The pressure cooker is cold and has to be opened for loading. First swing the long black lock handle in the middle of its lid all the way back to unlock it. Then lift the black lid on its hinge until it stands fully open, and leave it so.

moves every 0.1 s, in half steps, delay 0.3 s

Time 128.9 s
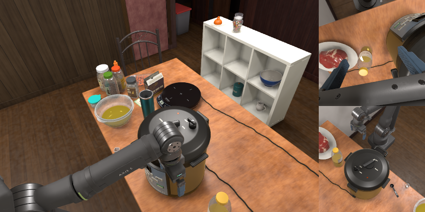C541 R496682351500600500453500588110

hold
R500498497499498502500
R498492493497496503500
R495482488495490506500
R489470483491484511500
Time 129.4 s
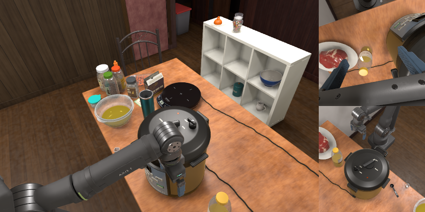C541 R496681350500600500452500588110

R487456497492482509500
R488444524499484504460
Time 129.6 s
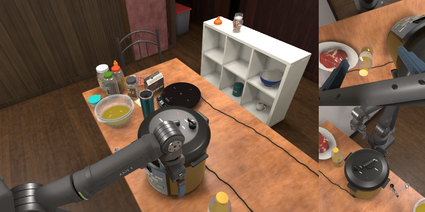C541 R496680350498600499451501587110

R492452553504494495460
R500472578512506486460
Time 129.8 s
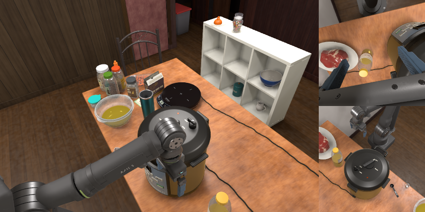C541 R495676348495600495445501584110

R502488588515514482475
R502494591518518481500
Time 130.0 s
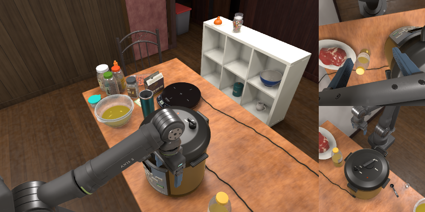C541 R493669354496600496441501581070

R500496591520520483500
R498498592520522485500
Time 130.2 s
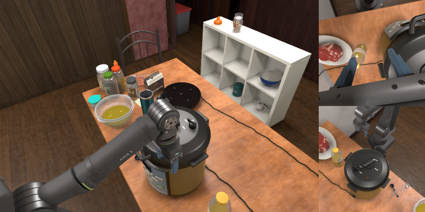C541 R493668363503600501445501584059

R497500591518522484500
R496500596517522486500
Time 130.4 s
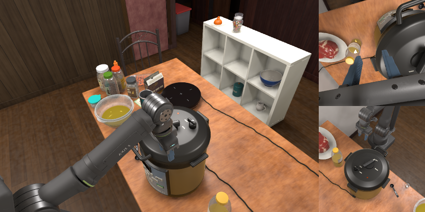C541 R493667373510599507452498588045

R494500597514520483500
R498504600510518482500
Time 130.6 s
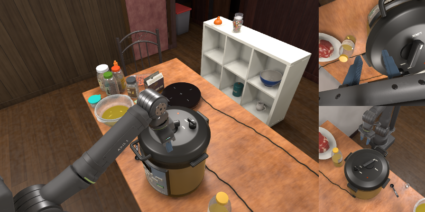C541 R493667383516598512459495591045

R499504585505514481500
R504506576498512480500
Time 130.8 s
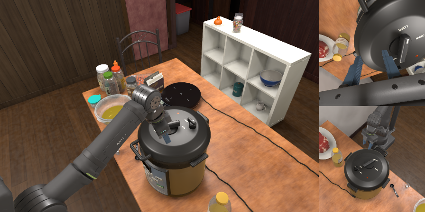C541 R492667394523596516466493594045

R503504552496508483500
R505504535495504488500
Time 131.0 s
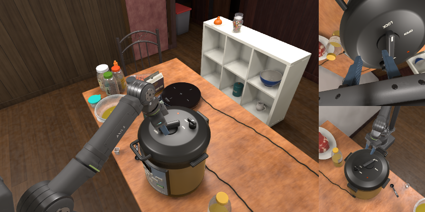C541 R492667404530594516470494595045

R503500513
R501502506498500499500
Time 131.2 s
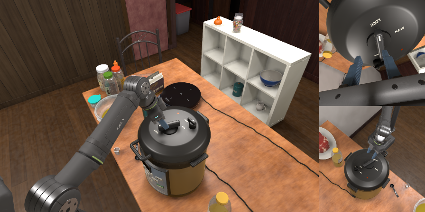C541 R493668410537592513473498596045

R500500500
hold
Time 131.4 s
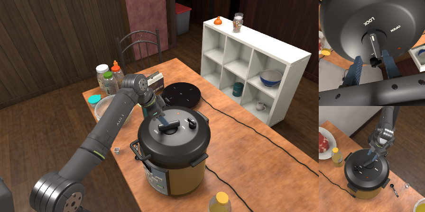C541 R493668412539591511474499597045

hold
R502504501499500502500
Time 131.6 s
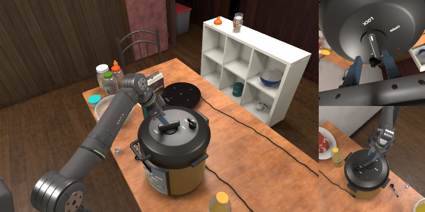C541 R493668412540591511474500597045

R504512508498500506500
R507524514498500509500
R510534513497500510500
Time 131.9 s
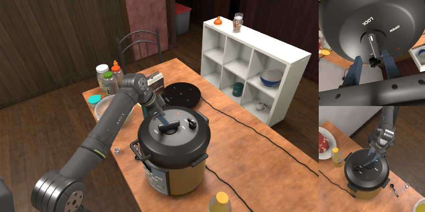C541 R493668412539591511474500597045

R512540510498500509500
R515544507499500504460
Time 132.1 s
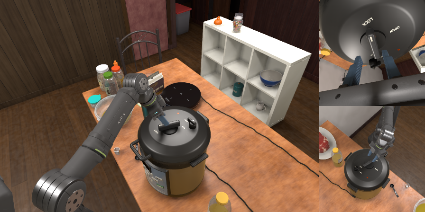C541 R493670413537592510474500597045

R513536503500500500460
R510526503500500500460
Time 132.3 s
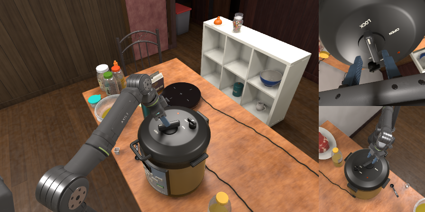C541 R494673414534594509474500597045

R504512501
hold
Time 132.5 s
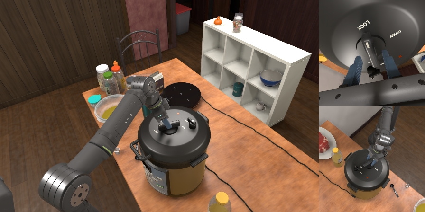C541 R496679415532594509474500597045

R500500500500500500470
R499500502
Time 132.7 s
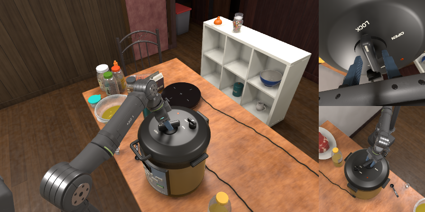C541 R497680415533594509474500597045

hold
hold
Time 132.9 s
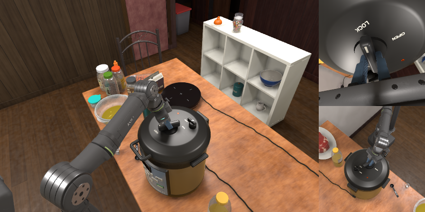C541 R497681415532594509474500597020

R499504502500508500500
R497508500500518500500
R498508499500528500500
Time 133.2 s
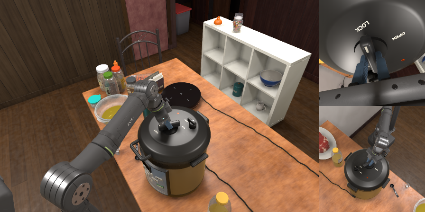C541 R497681415532594509474500597020

R498508499500536500500
R498508499500540500500
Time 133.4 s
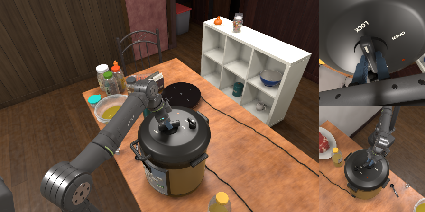C541 R497681415533594507480500598020

R498508499500540500500
R498508499500540500500
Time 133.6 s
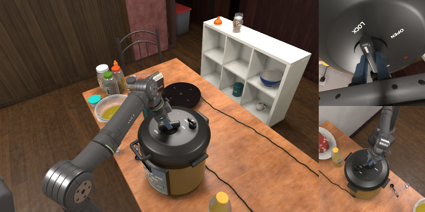C541 R497681415534594503493500600020

R498508499500540500500
R498508499500540500500
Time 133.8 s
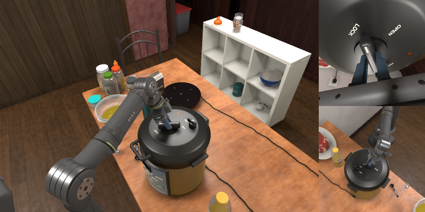C541 R497681415534594498508500600020

R498508499499540502500
R497508500499540502500
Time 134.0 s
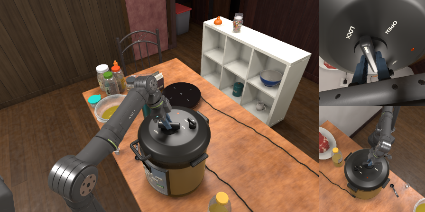C541 R497681415534594494518500598020

R497508500499540502500
R497508500502540501500
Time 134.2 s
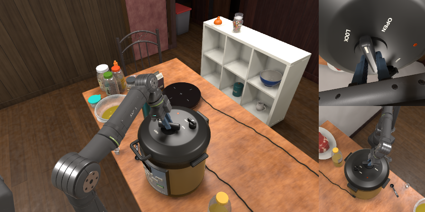C541 R497681415532594488536500593020

R497508500502540501500
R497508500502540501500
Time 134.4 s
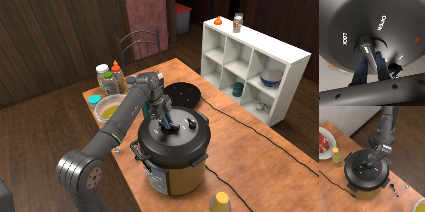C541 R497681415530594484546500589020

R497508500500540503500
R497508500500540503500
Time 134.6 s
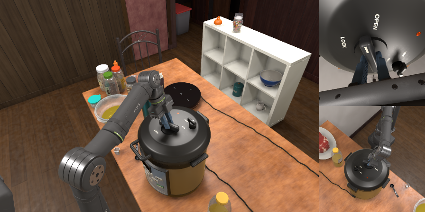C541 R497681415528594480559500581020

R497508500502538501500
R497508500502530501500
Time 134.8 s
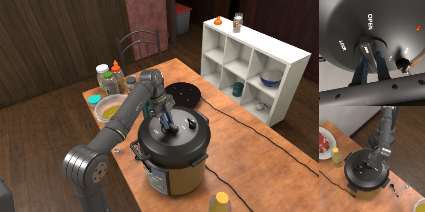C541 R497681415524594475573500569020

R497506500502518501515
R497504500502514501500
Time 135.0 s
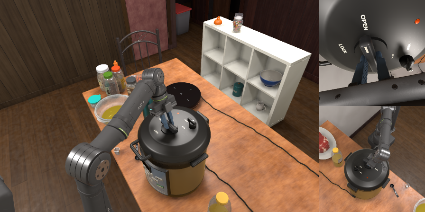C541 R497681415520594472582499558020

R497500500
hold
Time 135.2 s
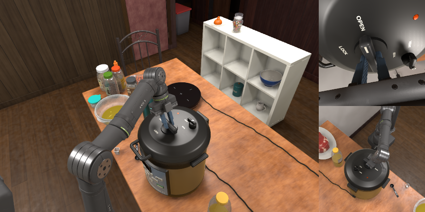C541 R497681415519594472583500555020

hold
hold
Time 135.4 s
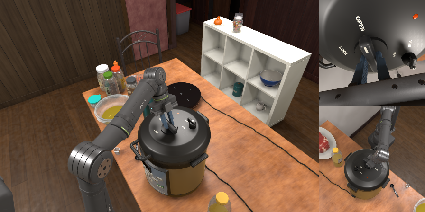C541 R497681415519594472584500554031

hold
hold
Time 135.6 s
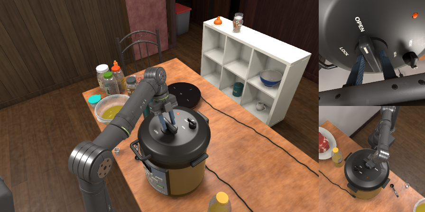C541 R496681415517594471586500552035

R500490503501502498500
R499480504502502494500
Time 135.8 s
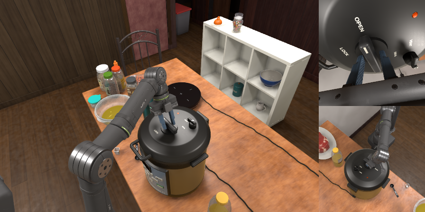C541 R496681415517594471586500551035

R493468505506500490500
R487458503510498488500
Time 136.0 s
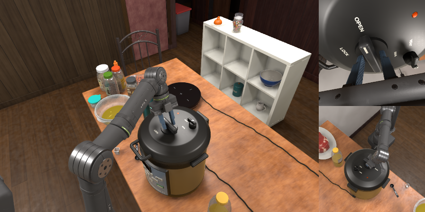C541 R497680415517594472586499551035

R476460491516496487500
R463470479519496487493
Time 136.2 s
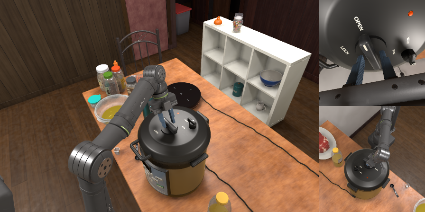C541 R496677415521594474586495550035

R446482462522494490500
R438496453522492495500
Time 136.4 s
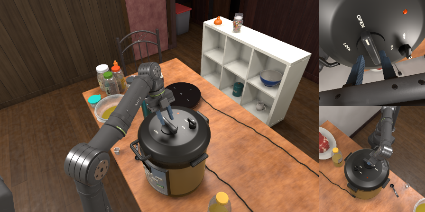C541 R494673415526594479585488551035

R431502445522490495500
R430506447522492495500
